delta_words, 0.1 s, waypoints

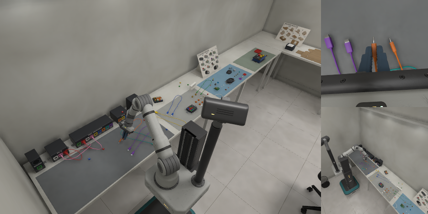R -227 1342 1113, -26 91 -33, -80 -1 61, 9. Base. Camera 1419, 4 66 75, 100 -6 0

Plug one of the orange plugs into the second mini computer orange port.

R left 15 up 74 near 14 cw 22 close 9 B500500500
